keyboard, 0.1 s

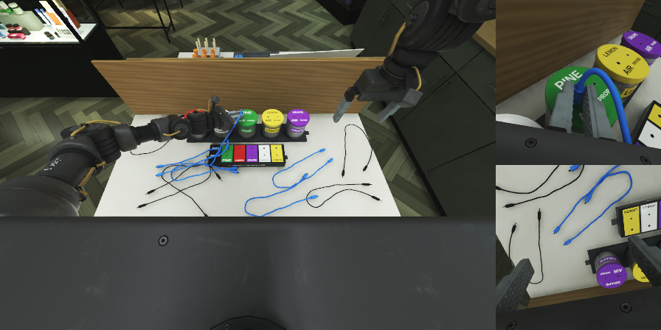R 301 336 319, 0 100 0, -100 0 0, 110. L -35 564 549, 77 34 54, 58 0 -82, 12. Base. Head 0 63. Camera 709, 0 89 46, 100 0 0

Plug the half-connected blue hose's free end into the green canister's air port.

L> r2 x12
